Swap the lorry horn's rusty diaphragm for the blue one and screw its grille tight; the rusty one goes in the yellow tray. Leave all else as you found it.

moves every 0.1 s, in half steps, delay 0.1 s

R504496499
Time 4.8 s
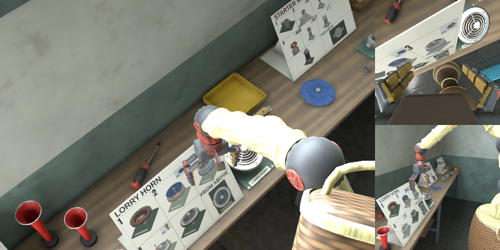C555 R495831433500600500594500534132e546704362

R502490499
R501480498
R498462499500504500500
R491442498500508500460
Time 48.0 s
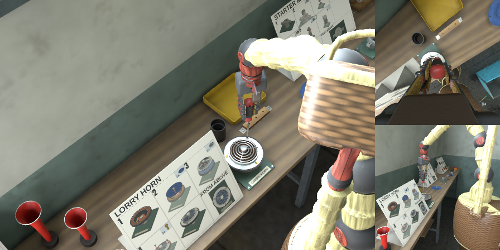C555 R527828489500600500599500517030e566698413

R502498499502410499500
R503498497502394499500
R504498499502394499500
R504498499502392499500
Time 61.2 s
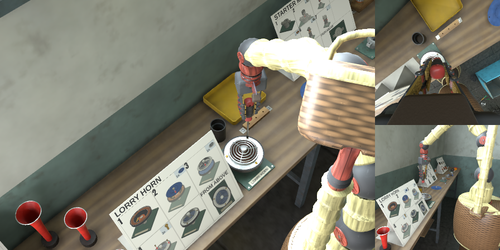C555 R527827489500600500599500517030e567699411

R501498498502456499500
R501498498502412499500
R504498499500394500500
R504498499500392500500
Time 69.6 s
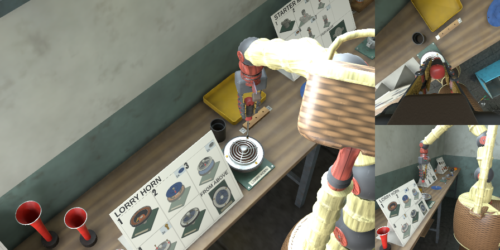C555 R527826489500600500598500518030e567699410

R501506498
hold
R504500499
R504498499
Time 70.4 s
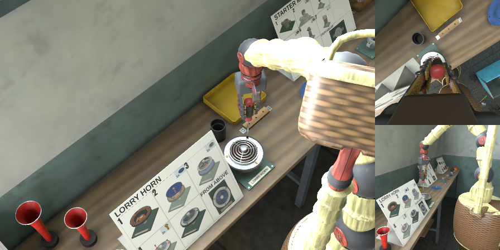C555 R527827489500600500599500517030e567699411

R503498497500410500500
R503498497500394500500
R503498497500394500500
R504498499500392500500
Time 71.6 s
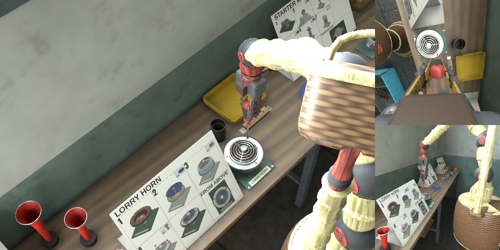C555 R527827489499600500426500568030e567699411

R502500499502392499500
R504500499502392499500
R504498499502400499500
R504494499502442499500
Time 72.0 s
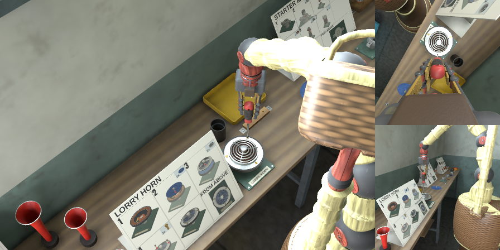C555 R527827489500600499400500495030e567699411

R504488499502494499500
R502486499502548499500
R502490499502586501500
R501496498501602502500
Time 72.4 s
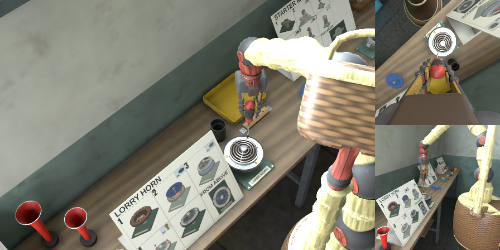C555 R527826489500600500400500494030e567699410

R504498499498606501500
R504496499498606501500
R502496499500606500500
R502496499500606500500
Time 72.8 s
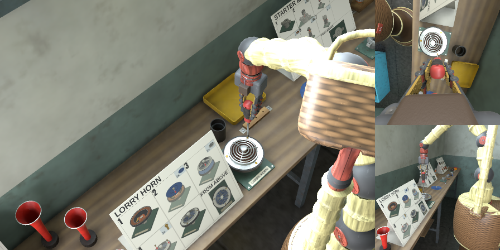C555 R527826489500600500432500573030e567699410

R503496497500606500500
R504496499501604502500
R502496499501604502500
R504498499500606500500
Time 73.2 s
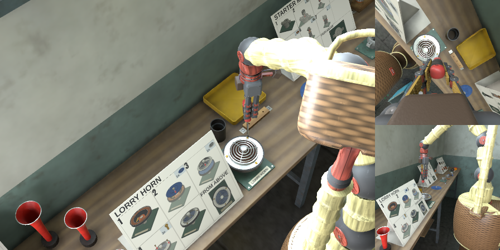C555 R527826489500600500493500600030e567699410

R504498499500606500500
R501496498500606500500
R501496498499606502500
R504496499501606502500
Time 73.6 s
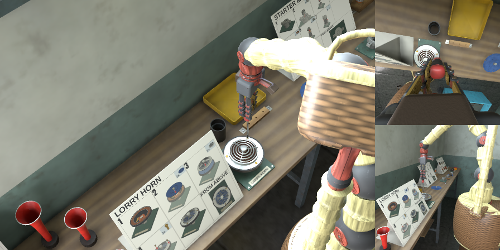C555 R526826489500600500573500568030e567699410

R504496499501598502500
R504496499500562500500
hold
R502496499
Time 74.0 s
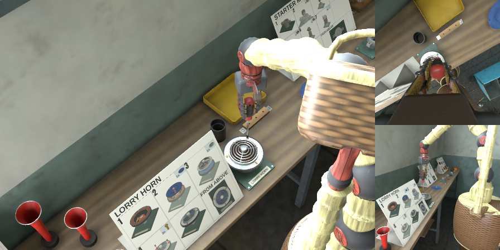C555 R527826489500600500598500517030e567699410

hold
hold
R503502497
R501506498500502500500
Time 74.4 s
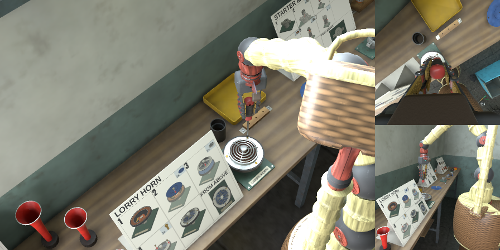C555 R527826489500600500598500518030e567699410

Re493496514
hold
hold
hold
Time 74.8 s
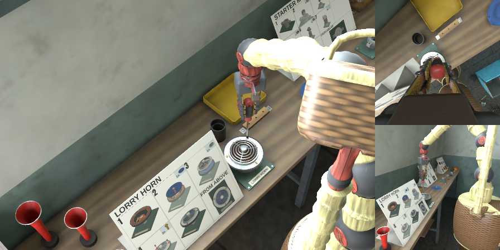C555 R526827489501600500599499517030e567699411

R503498497501500502500
hold
R504498499500480500500
R502498499500446500500
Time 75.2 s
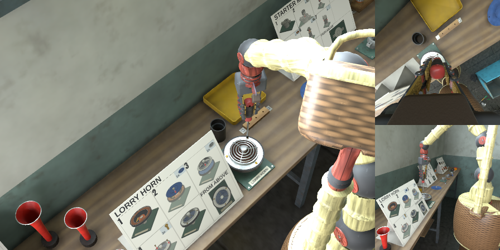C555 R527827489500600500597500522030e567699411

R504498499500422500500
R504498499500412500500
R504498499500412500500
R502498499500412500500
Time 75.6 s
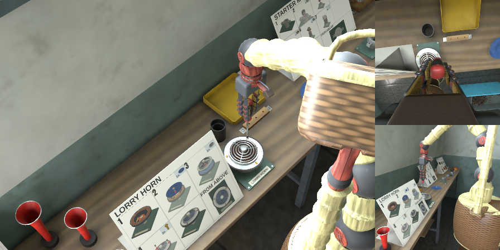C555 R527827489500600500566500575030e567699411

R501500498500412500500
R501500498502412499500
R503500497502432499500
R504500499500468500500
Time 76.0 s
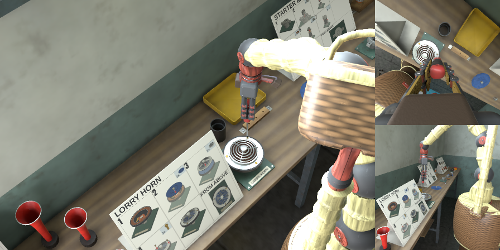C555 R526827488500600500512500599030e567699411

R504500499500492500500
hold
hold
R504486499500508500500
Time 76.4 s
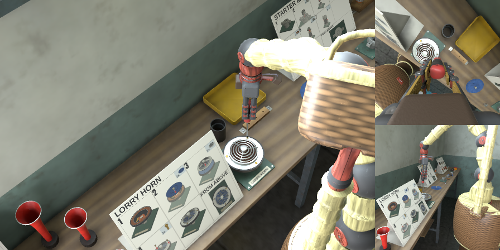C555 R527827489500600500508500600030e567699411

R501472498500516500500
R491460488500526500500
R478462473500534500500
R461476457500538500500
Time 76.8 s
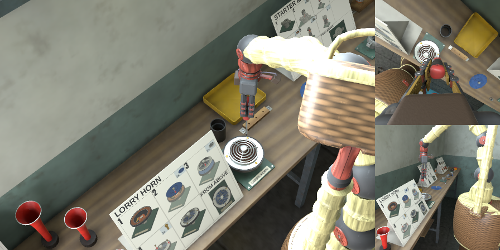C555 R524821486500600500526500597030e568697407

R448490446500538500500
R444500445499536502500
R447504448495536505500
R460508459495538505500
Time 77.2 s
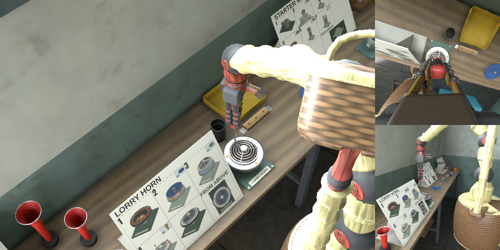C555 R512821475499600500551500586030e565696403

R474510472497538503500
R490510484496538501500
R498510494498534501500
R502506499501520502500
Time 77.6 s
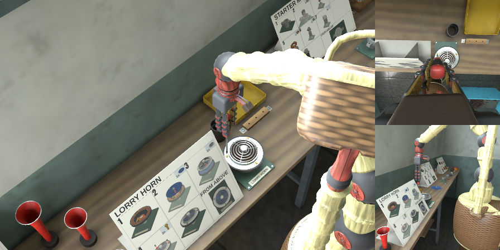C555 R508824471498600498573502568030e563697403

R504500499501508502500
hold
hold
hold
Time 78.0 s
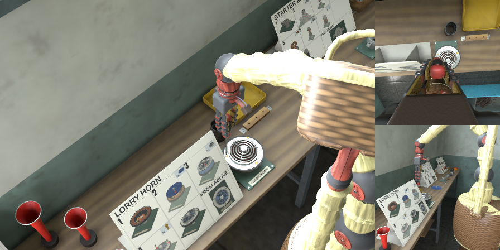C555 R508824471498600499575503566030e563697403

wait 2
R503506497
R505514497
hold
R504500499
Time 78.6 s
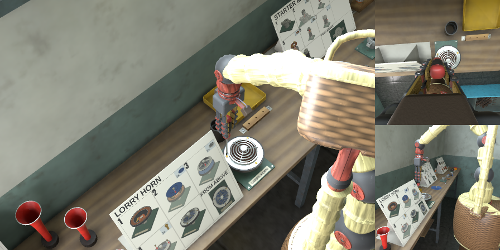C555 R508826471498600498575503566030e562697404

hold
hold
R502502499
R501506502
R502506499
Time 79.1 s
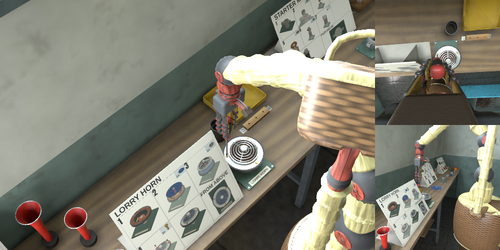C555 R508827471498600499575503566030e562698404

R502500499
hold
hold
R504498499502454501500
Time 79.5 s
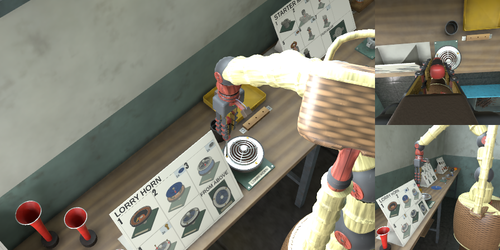C555 R508828471498600498575503566030e562698404

R502498499502408501500
R502498499502392501500
R504498499502392501500
R503498497502392501500
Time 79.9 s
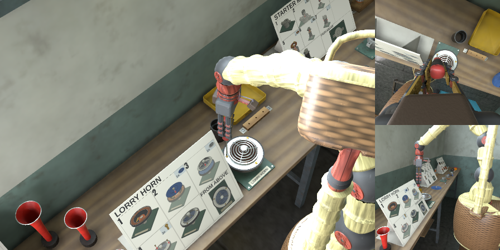C555 R508828471498600498531503595030e562698405

R503498497504390501500
R503498497504390501500
R504498499502390501500
R504498501502392501500
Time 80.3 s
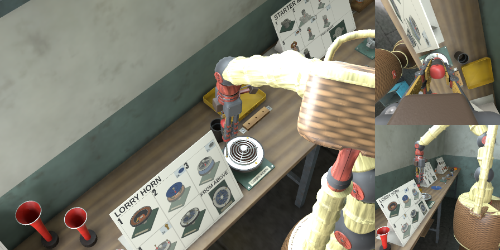C555 R508828471498600498444500583030e562698404

R504498499504392501500
R504498499504390501500
R502498499504390501500
R502500499504392501500
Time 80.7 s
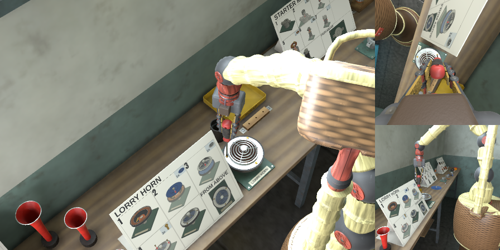C555 R508828471498600498401498516030e562698405

R502498499504400501500
R504492499504442501500
R504488499502494501500
R504486499502548499500
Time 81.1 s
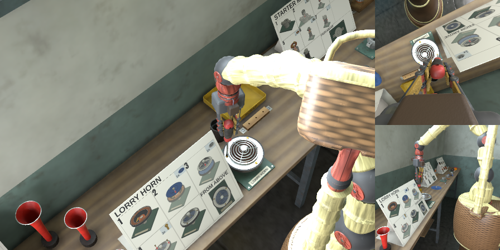C555 R508827471498600498408497462030e562698404

R502490499499586498500
R501496498498602499500
R502498499498604499500
R504496499498604499500
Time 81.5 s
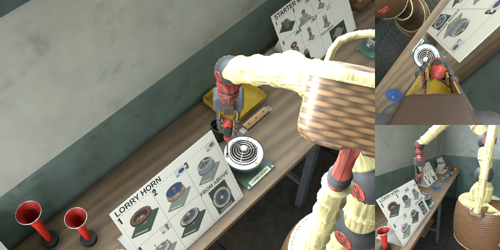C555 R508826471498600498401498513030e562698404

R504496499498606499500
R504496499498606499500
R501496498498606499500
R501496498498606499500
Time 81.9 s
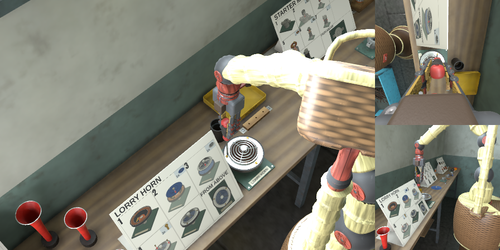C555 R508827471498600498448501585030e562698404

R502496499498604499500
R504496499498604499500
R504496499498606499500
R504496499499606498500
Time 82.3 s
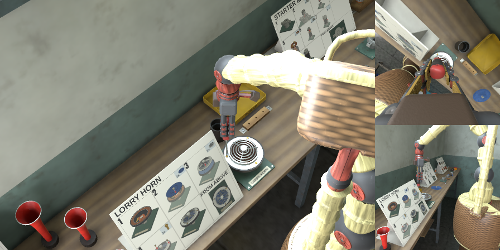C555 R508827471498600498523503597030e562698404

R504496499499606498500
R501496498498606499500
R501496498498598501500
R502496499498562501500
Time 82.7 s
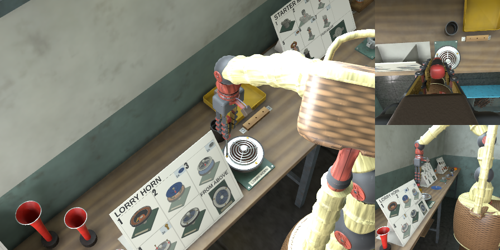C555 R508826471498600498585502552030e562698404

R504496499
R504496499500504500500
hold
hold
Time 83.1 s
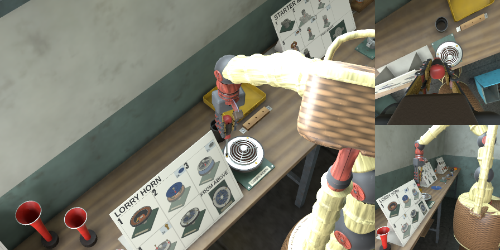C555 R508826471498600498593503536030e562698404

R502502499
R502506499
R504506499
hold
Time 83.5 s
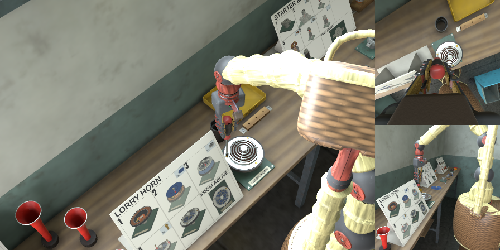C555 R508828471498600498593502536030e562698404

R504498499
hold
R502498499502492499500
R502498499502456501500
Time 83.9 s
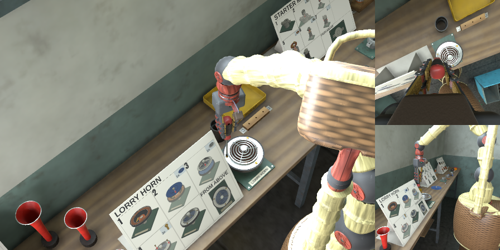C555 R508828471498600498593503536030e562698404

R504498499502416501500
R504498499502396501500
R504498499502392501500
R503498497504392501500
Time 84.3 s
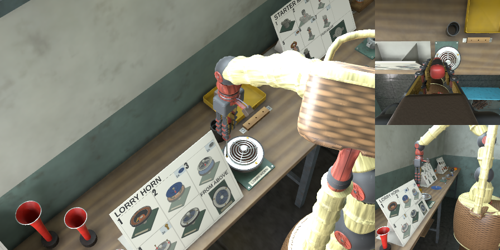C555 R508828471498600498555503583030e562698404

R503498497504394501500
R502498499504394501500
R502498499502392501500
R502498499502392501500
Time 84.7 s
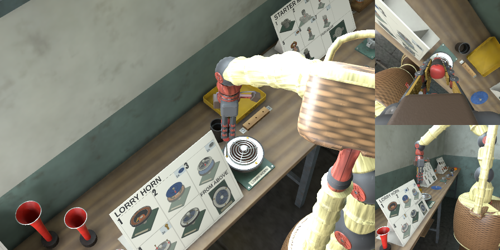C555 R508828471498600498479501598030e562698404

R504498499504392501500
R504500499504392501500
R504500499504392501500
R502500499504392501500
